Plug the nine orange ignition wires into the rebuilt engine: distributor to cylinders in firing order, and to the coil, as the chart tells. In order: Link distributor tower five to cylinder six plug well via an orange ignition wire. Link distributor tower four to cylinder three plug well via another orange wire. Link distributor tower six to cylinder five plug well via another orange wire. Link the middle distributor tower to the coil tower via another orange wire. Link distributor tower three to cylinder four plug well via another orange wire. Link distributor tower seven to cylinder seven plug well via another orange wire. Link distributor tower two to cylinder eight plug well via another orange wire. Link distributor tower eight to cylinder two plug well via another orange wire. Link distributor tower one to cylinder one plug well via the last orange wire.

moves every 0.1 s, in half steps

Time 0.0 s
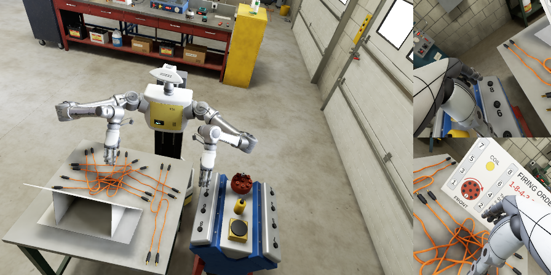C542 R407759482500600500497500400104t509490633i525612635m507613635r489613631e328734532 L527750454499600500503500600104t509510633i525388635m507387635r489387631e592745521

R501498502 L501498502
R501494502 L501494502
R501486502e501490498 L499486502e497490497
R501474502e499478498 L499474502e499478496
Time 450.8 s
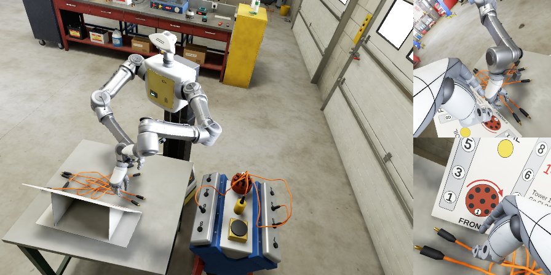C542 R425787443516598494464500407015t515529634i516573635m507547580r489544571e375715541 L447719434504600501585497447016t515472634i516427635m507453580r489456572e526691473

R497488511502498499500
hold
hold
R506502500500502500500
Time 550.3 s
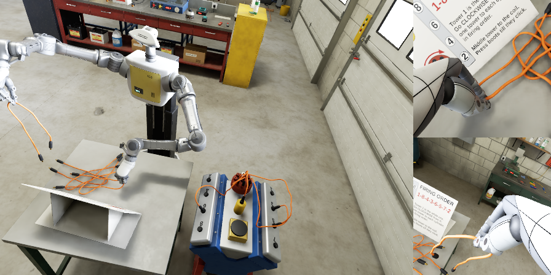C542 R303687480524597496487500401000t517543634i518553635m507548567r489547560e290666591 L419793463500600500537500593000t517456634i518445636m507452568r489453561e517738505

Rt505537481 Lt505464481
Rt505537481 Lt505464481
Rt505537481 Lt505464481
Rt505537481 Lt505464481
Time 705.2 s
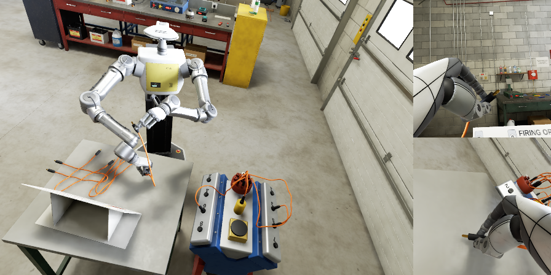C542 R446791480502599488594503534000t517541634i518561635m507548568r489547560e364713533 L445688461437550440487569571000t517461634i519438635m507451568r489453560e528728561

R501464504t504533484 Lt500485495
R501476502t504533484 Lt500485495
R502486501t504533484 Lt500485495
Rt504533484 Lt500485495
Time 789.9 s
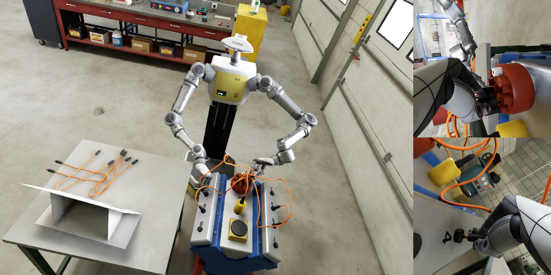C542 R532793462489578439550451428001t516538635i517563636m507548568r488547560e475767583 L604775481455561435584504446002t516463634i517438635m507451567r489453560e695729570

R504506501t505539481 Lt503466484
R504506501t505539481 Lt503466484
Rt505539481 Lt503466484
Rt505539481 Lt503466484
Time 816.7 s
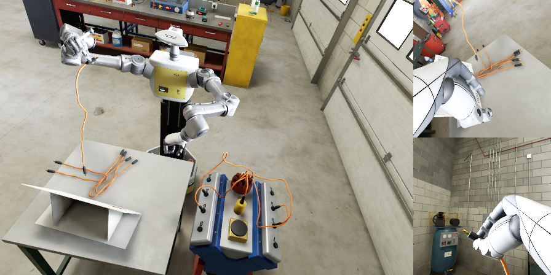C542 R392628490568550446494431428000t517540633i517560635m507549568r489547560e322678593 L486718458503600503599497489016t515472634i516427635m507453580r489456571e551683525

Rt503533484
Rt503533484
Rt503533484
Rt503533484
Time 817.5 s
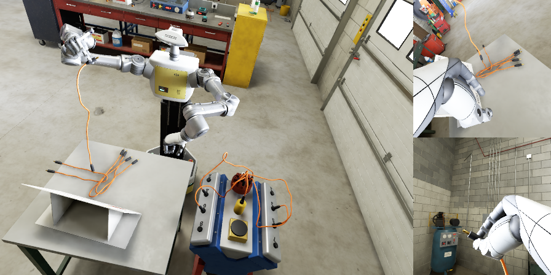C542 R392628490568550446494431428000t517540633i517560635m507549568r489547560e322678593 L486718458503600503599497489016t515472634i516427635m507453580r489456571e551683525

Rt503533484
Rt503533484
Rt503533484
Rt503533484
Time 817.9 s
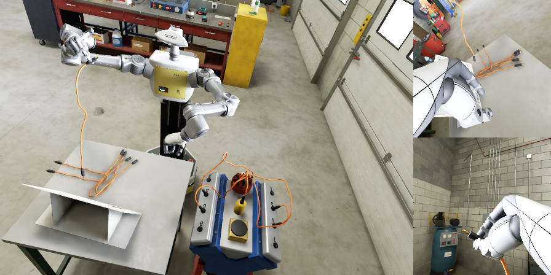C542 R392628490568550446494431428000t517540633i517560635m507549568r489547560e322678593 L486718458503600503599497489016t515472634i516427635m507453580r489456571e551683525

Rt503533484
Rt503533484
Rt503533484
Rt503533484
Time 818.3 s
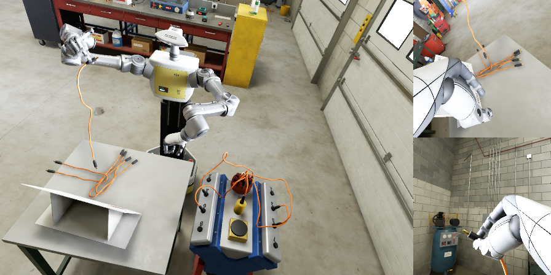C542 R392628490568550446494431428000t517540633i517560635m507549568r489547560e322678593 L486718458503600503599497489016t515472634i516427635m507453580r489456571e551683525

Rt503533484
Rt503533484
Rt503533484
Rt503533484
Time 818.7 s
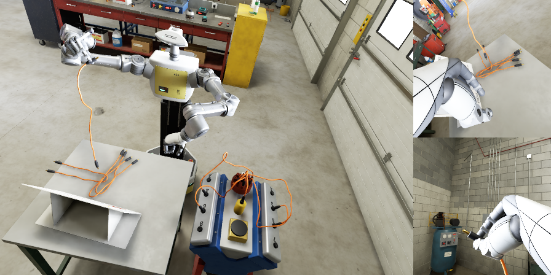C542 R392628490568550446494431428000t517540633i517560635m507549568r489547560e322678593 L486718458503600503599497489016t515472634i516427635m507453580r489456571e551683525

Rt503533484
Rt503533484
Rt503533484
Rt503533484i506469484
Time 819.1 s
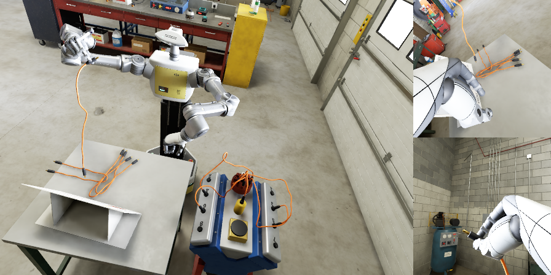C542 R392628490568550446494431428000t517540633i517560635m507549568r489547560e322678593 L486718458503600503599497489016t515472634i516427635m507453580r489456571e551683525

Rt503533484
Rt503533483
Rt503533483i506469483
Rt503533484
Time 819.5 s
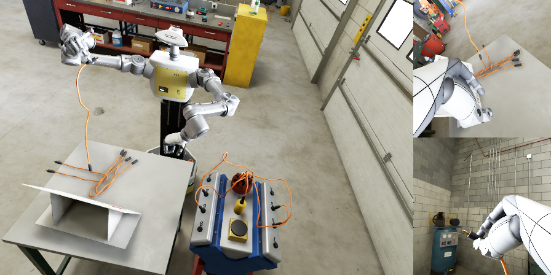C542 R392628490568550446494431428000t517540633i518560635m507548568r489547560e322678593 L486718458503600503599497489016t515472634i516427635m507453580r489456571e551683525

Rt503533484
Rt503533484
Rt503533484
Rt503533484
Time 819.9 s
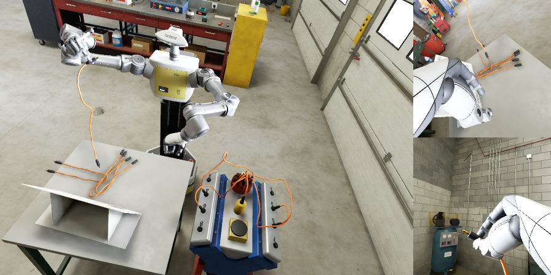C542 R392628490568550446494431428000t517540633i518560635m507548568r489547560e322678593 L486718458503600503599497489016t515472634i516427635m507453580r489456571e551683525

Rt503533484
Rt503533484
Rt503533484
Rt503533484
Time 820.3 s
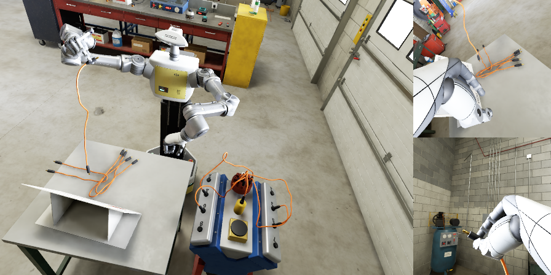C542 R392628490568550446494431428000t517540633i518560635m507548568r489547560e322678593 L486718458503600503599497489016t515472634i516427635m507453580r489456571e551683525

Rt503533484
Rt503533484
Rt503533484
Rt503533484
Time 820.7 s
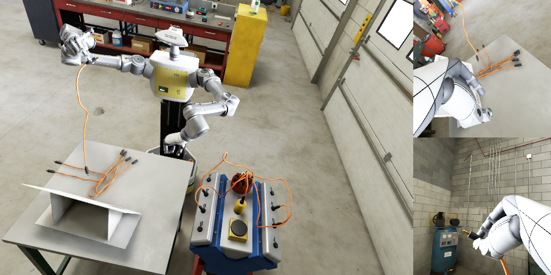C542 R392628490568550446494431428000t517540633i518560635m507548568r489547560e322678593 L486718458503600503599497489016t515472634i516427635m507453580r489456571e551683525

Rt503533484
Rt503533484
Rt503533484
Rt503533484
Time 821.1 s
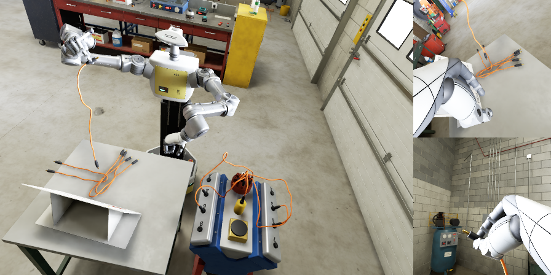C542 R392628490568550446494431428000t517540633i518560635m507548568r489547560e322678593 L486718458503600503599497489016t515472634i516427635m507453580r489456571e551683525

Rt503533484
Rt503533484
Rt503533484
Rt503533484
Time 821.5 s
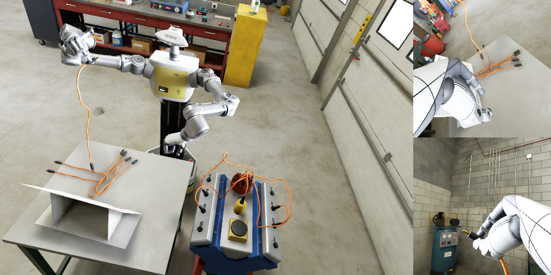C542 R392628490568550446494431428000t517540633i518560635m507548568r489547560e322678593 L486718458503600503599497489016t515472634i516427635m507453580r489456571e551683525

Rt503533484
Rt503533484
Rt503533484
Rt503533484
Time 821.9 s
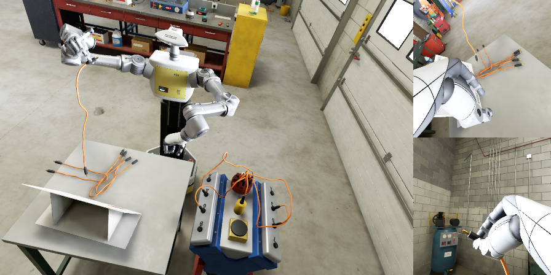C542 R392628490568550446494431428000t517540633i518560635m507548568r489547560e322678593 L486718458503600503599497489016t515472634i516427635m507453580r489456571e551683525

Rt503533484
Rt503533484
Rt503533484
Rt503533484
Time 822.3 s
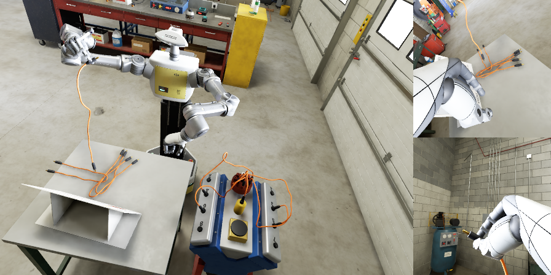C542 R392628490568550446494431428000t517540633i518560635m507548568r489547560e322678593 L486718458503600503599497489016t515472634i516427635m507453580r489456571e551683525

Rt503533484
Rt503533484
Rt503533484
Rt503533484
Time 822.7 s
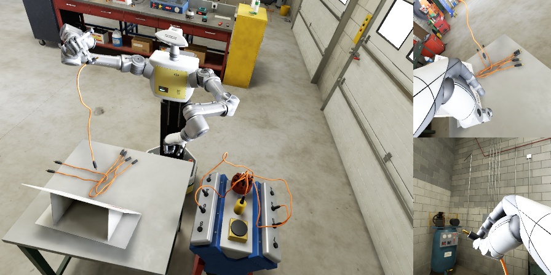C542 R392628490568550446494431428000t517540633i518560635m507548568r489547560e322678593 L486718458503600503599497489016t515472634i516427635m507453580r489456571e551683525

Rt503533484
Rt503533484
Rt503533484
Rt503533484
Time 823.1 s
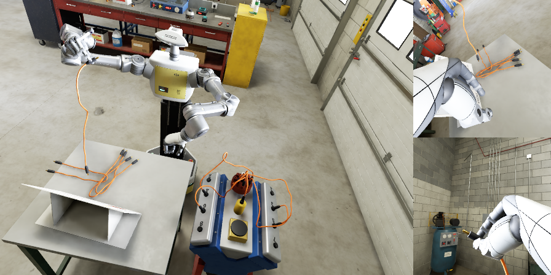C542 R392628490568550446494431428000t517540633i518560635m507548568r489547560e322678593 L486718458503600503599497489016t515472634i516427635m507453580r489456571e551683525

Rt503533484
Rt503533484
Rt503533484
Rt503533484
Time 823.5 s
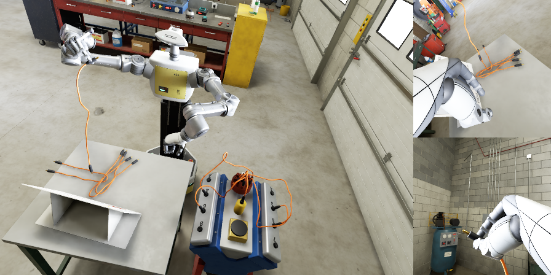C542 R392628490568550446494431428000t517540633i518560635m507548568r489547560e322678593 L486718458503600503599497489016t515472634i516427635m507453580r489456571e551683525

Rt503533484
Rt503533484
Rt503533484
Rt503533484
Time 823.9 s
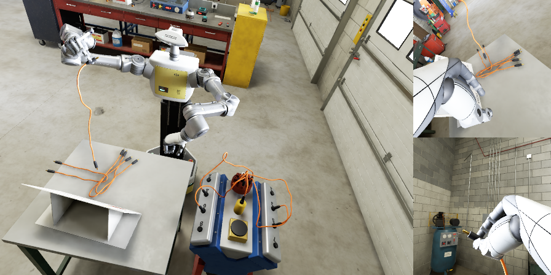C542 R392628490568550446494431428000t517540633i518560635m507548568r489547560e322678593 L486718458503600503599497489016t515472634i516427635m507453580r489456571e551683525

Rt503533484
Rt503533484
Rt503533484
Rt503533484
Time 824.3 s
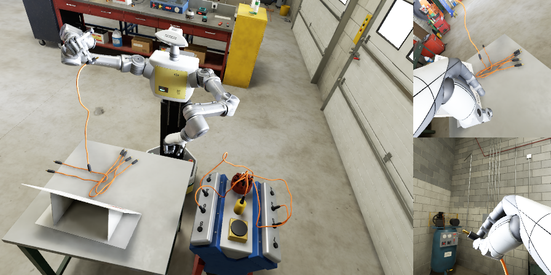C542 R392628490568550446494431428000t517540633i518560635m507548568r489547560e322678593 L486718458503600503599497489016t515472634i516427635m507453580r489456571e551683525

Rt503533484
Rt503533484
Rt503533484
Rt503533484
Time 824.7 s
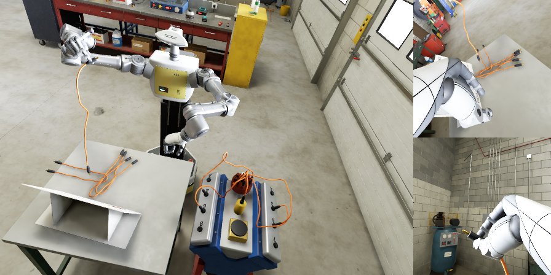C542 R392628490568550446494431428000t517540633i518560635m507548568r489547560e322678593 L486718458503600503599497489016t515472634i516427635m507453580r489456571e551683525

Rt503533484
Rt503533484
Rt503533484
Rt503533484
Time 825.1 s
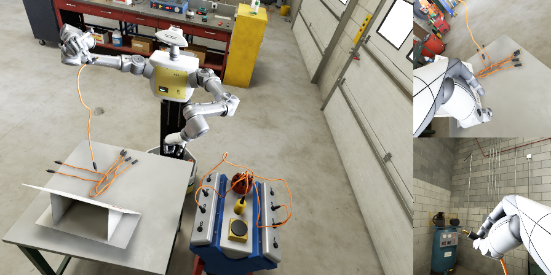C542 R392628490568550446494431428000t517540633i518560635m507548568r489547560e322678593 L486718458503600503599497489016t515472634i516427635m507453580r489456571e551683525

Rt503533484
Rt503533484
Rt503533484
Rt503533484
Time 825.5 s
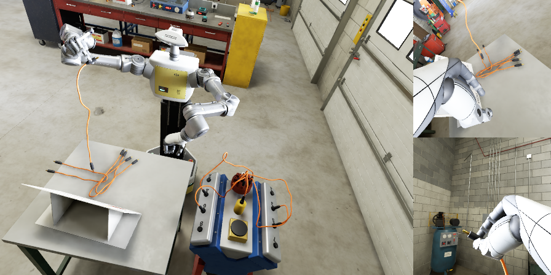C542 R392628490568550446494431428000t517540633i518560635m507548568r489547560e322678593 L486718458503600503599497489016t515472634i516427635m507453580r489456571e551683525

Rt503533484
Rt503533484
Rt503533484
Rt503533484
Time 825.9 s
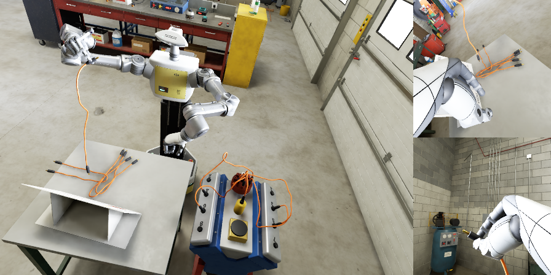C542 R392628490568550446494431428000t517540633i518560635m507548568r489547560e322678593 L486718458503600503599497489016t515472634i516427635m507453580r489456571e551683525

Rt503533484
Rt503533484
R505498503t503533484 L501502504
R511498503t503533484 L501508504
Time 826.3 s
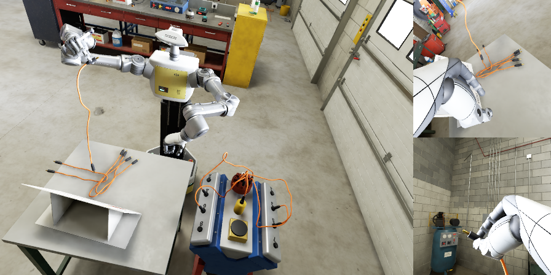C542 R393628490568550446494431428000t517540633i518560635m507548568r489547560e322678593 L486719458503600503599497489016t515472634i516427635m507453580r489456571e551683525

R520498507t503533484 L503518503
R533498508t503533484 L505532503
R546500511t503533484 L505548503
R561502513t503533484e512500474 L503562503
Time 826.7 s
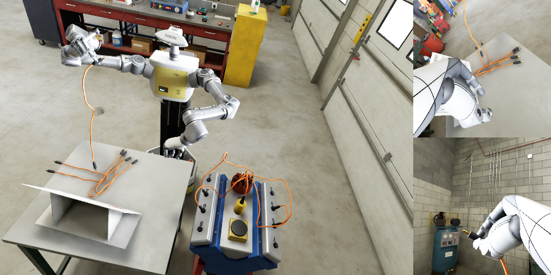C542 R399629492568550446494431428000t517540633i518560635m507548568r489547560e323678590 L487727458503600503599497489016t515472634i516427635m507453580r489456571e552687525

R572502516t503533484 L503576503
R583502518t503533484 L505588503e504544499
R587502519t503533484 L503594503e499546496
R589502518t503533484 L503588503
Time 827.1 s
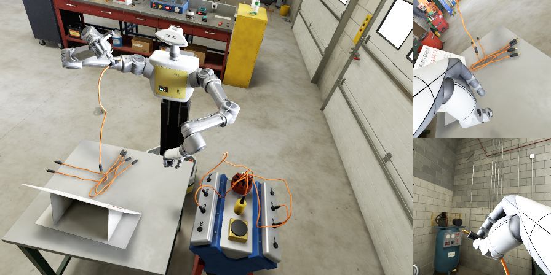C542 R414629494568550446494431428000t517540633i518560635m507548568r489547560e327678583 L487743458503600503599497489016t515472634i516427635m507453580r489456571e554696525

R589504518500498500500t503533484 L503576503
R587504519t503533484 L503560503
R588502521t503533484 L503546503
R588502521t503533484 L501530504
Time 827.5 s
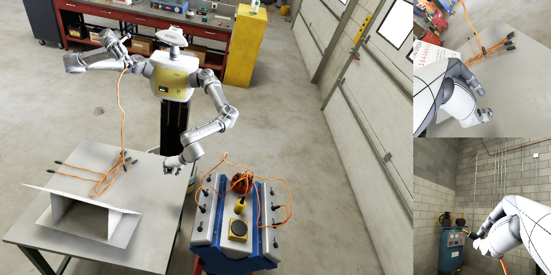C542 R434630498568550446494431428000t517540633i518560635m507548568r489547560e335678572 L487757458503600503599497489016t515472634i516427635m507453580r489456571e555703525

R588502521t503533484 L501516504
R586504519t503533484e551490450
R581506516t503533484e550490454
R569512513t503533484
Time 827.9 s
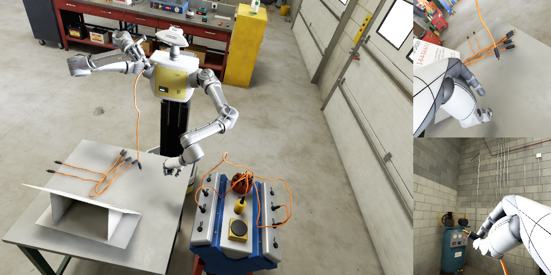C542 R451632502568550447494431428000t517540633i518560635m507548568r489547560e345676562 L487759458503600503599497489016t515472634i516427635m507453580r489456571e555705526

R556518508t503533484
R542526503t503533484
R529534499t503533484
R514540492t503533484
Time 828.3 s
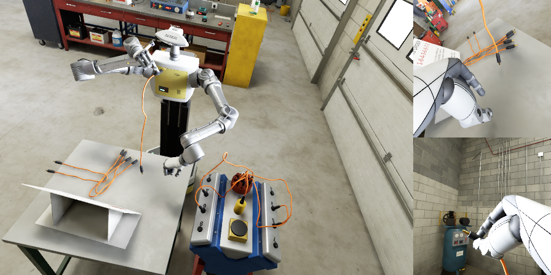C542 R460638502568550446495431428000t517540633i518560635m507548568r489547560e352679556 L487759458503600503599497489016t515472634i516427635m507453580r489456571e555705526

R505542486t503533484
R496546478t503533484
R493546473t503533484
R491546465t503533484e492542500
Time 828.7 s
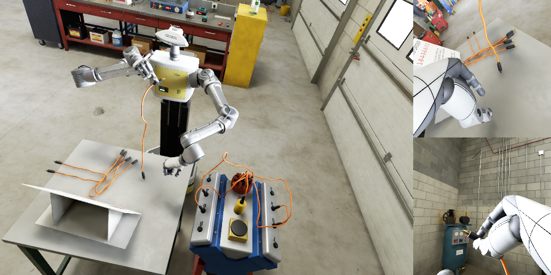C542 R459648496568550447495431428000t517540633i518560635m507548568r489547560e352687554 L487759458503600503599497489016t515472634i516427635m507453580r489456571e555705526

R489544459t503533484e496542499
R488542454t503533484e497546497
R489538449t503533484e505542495
R487534443t503533484e505536495
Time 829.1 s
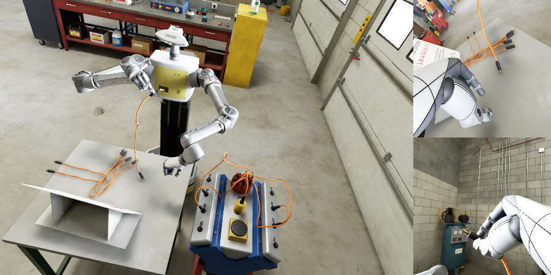C542 R457657485568550447495431428000t517540633i518560635m507548568r489547560e351695554 L487759458503600503599497489016t515472634i516427635m507453580r489456571e555704526

R484530438t503533484
R481526435t503533484
R480524433t503533484
R482520430t503533484
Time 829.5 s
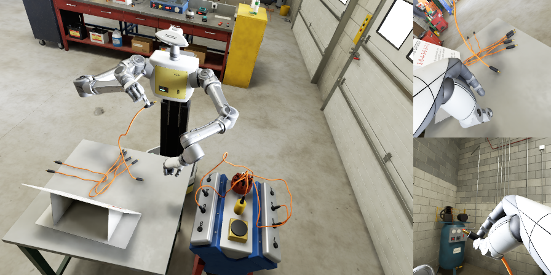C542 R453662471568550447495431428000t517540633i518560635m507548568r489547560e353700552 L487759458503600503599497489016t515472634i516427635m507453580r489456571e555705526

R482516430t503533484
R481514435t503533484e516508490
R483510444t503533484e516504490
R486508456t503533484e516504490
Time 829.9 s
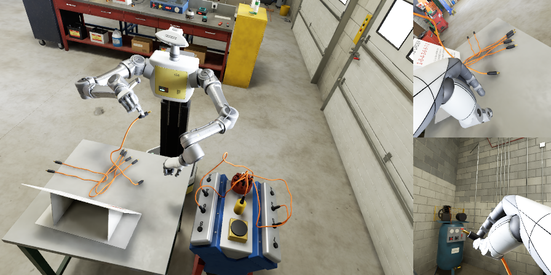C542 R450666457568550447495431428000t517540633i518560635m507548568r489547560e356702551 L487759458503600503599497489016t515472634i516427635m507453580r489456571e555705526

R490506468t503533484e514500490
R493504479t503533484
R495500489t503533484
Rt503533484
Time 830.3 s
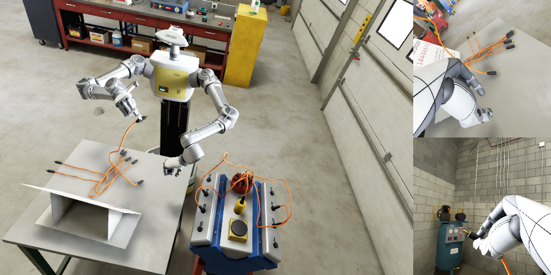C542 R449667452568550447495431428000t517540633i518560635m507548568r489547560e357701550 L487759458503600503599497489016t515472634i516427635m507453580r489456571e555705526

Rt503533484
Rt503533484
Rt503533484
Rt503533484
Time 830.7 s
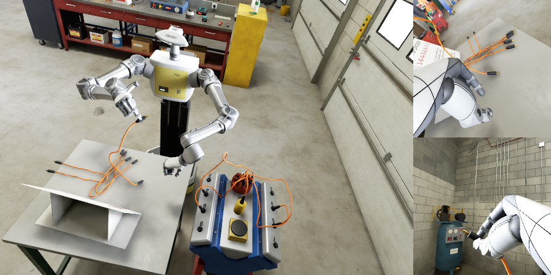C542 R449667452568550447495431428000t517540633i518560635m507548568r489547560e357702550 L487759458503600503599497489016t515472634i516427635m507453580r489456571e555705526

Rt503533484
R499498502t503533484 L497498503
R497498503t504533484
Rt504533484
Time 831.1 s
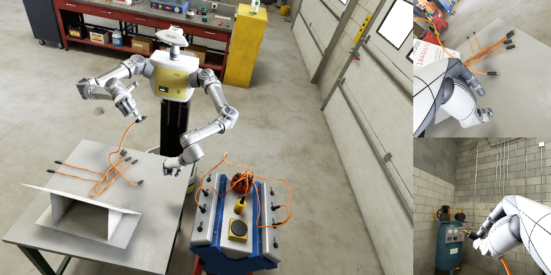C542 R449667452568550447495431428000t517540633i518560635m507548568r489547560e357702550 L487759458503600503599497489016t515472634i516427635m507453580r489456571e554705526

Rt504533484
Rt504533484
Rt504533484
Rt504533484
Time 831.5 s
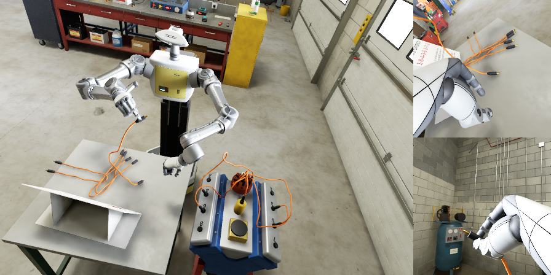C542 R449667452568550447495431428000t517540633i518560635m507548568r489547560e357702550 L487759458503600503599497489016t515472634i516427635m507453580r489456571e554705526

Rt504533484
Rt504533484
Rt504533484
Rt504533484
Rt504533484
Rt504533484
Rt504533484
Rt504533484
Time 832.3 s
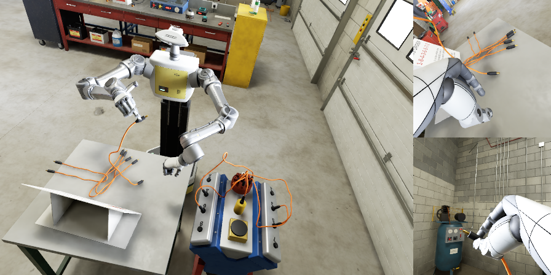C542 R449667452568550447495431428000t517540633i518560635m507548568r489547560e357702550 L487759458503600503599497489016t515472634i516427635m507453580r489456571e554705526

Rt504533484
Rt504533484
Rt504533484
Rt504533484
Rt504533484
Rt504533484
Rt504533484
Rt504533484
R501498504t504533484
R505498505t504533484 B501499499
R512498505t504533484 B501498498
R514498505500498500500t504533484 L499498502 B502497497
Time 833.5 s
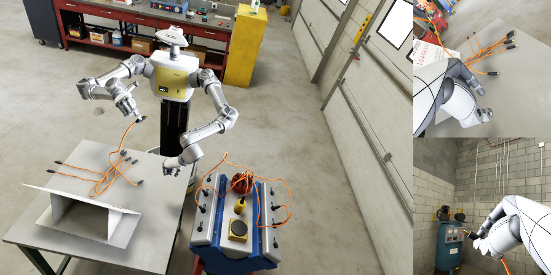C542 R449667452568550446494431428000t517540633i518560635m507548568r489547560e357702549 L486759458503600503599497488016t515472634i516427635m507453580r489456571e554705525

R518498506t504533484 B503495496
R523496509500498500500t504533484 B504494495
R529498509500498500500t504533484 B505493494
R536498509498496501500t504533484 B505492493
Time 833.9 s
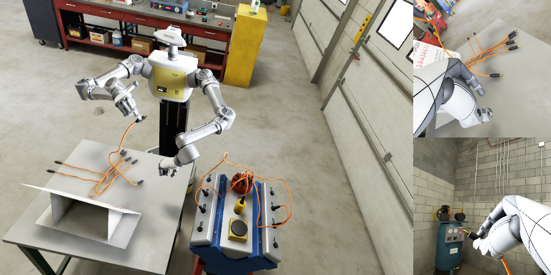C542 R449667452568550447495431428000t517540633i518560635m507548568r489547560e356702548 L481759456503600503599497487016t515472634i516427635m507453580r489456571e549705523

R540498510t504533484 B506491493
R542498512500496500500t504533484 B507490492
R549496512t504533484 B508489491
R551498512500496500500t504533484 B508488490
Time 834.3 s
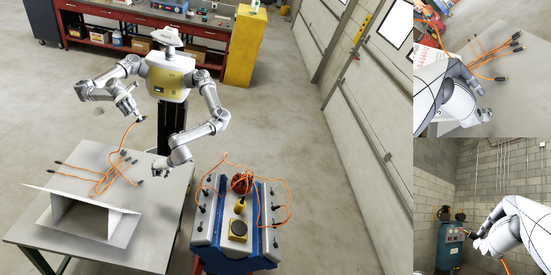C542 R449667452568550447495431428000t517540633i518560635m507548568r489547560e355703545 L472759454503600503599497485016t515472634i516427635m507453580r489456571e542705519

R553498513500496500500t504533484 B508488489
R555498515500496500500t504533484e535500483 B508487489
R560498515500496500500t504533484e537498482 B509487488
R562498515498494501500t504533484e541502481 B509486488
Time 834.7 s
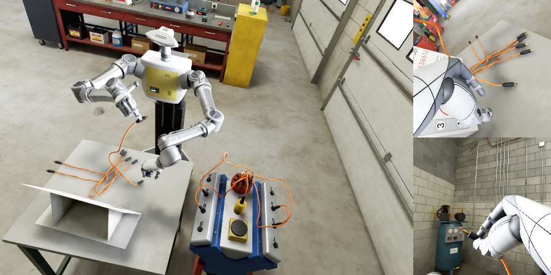C542 R449667452568551447495431428000t517540633i518560635m507548568r489547560e353703543 L460759451503600503598497482016t515472634i516427635m507453580r489456571e532705514

R562496515498494501500t504533484e543502481 B510486488
R562498515500494500500t504533484e543506483 B510485488
R562498517t504533484e543502483 B510485487
R562496515499496498500t504533484e545502482 B509485487
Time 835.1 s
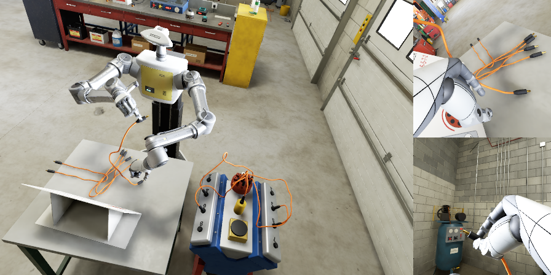C542 R449667452568551447495431428000t517540633i518560635m507548568r489547560e352703540 L447759448503600503598497478016t515472634i516427635m507453580r489456571e521705508

R562498517500494500500t504533484e542502485 B509486488
R562496515498494501500t504533484e542500485 B509486488
R562498515498496501500t504533484 B510486488
R557500514500496500500t504533484 B509486488
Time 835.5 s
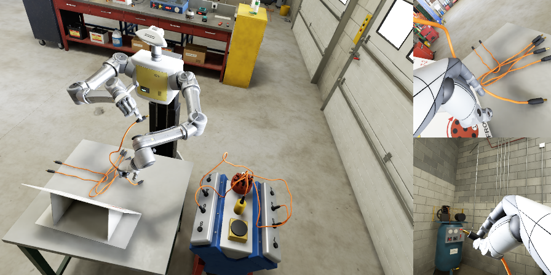C542 R449667452568550446495430428000t517540633i518560635m507548568r489547560e350703538 L435759447504600502597497475016t515472634i516427635m507453580r489456571e510705503

R555498513500496500500t504533484 B509487489
R553496513500496500500t504533484 B508488490
R552496516500496500500t504533484 B508488490
R547498513500496500500t504533484 B507489491
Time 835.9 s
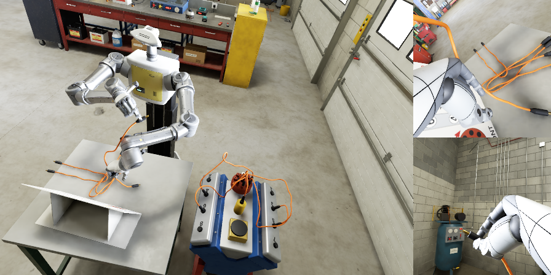C542 R449667452568551447495431428000t517540633i518560635m507548568r489547560e349703536 L421759445504600502596497472016t515472634i516427635m507453580r489456571e499705499

R540498512t504533484 B507490492
R536498511498496499500t504533484e523498494 B506491492
R534496512t504533484e521496494 B505492493
R527496509500498500500t504533484e521496494 B504494494
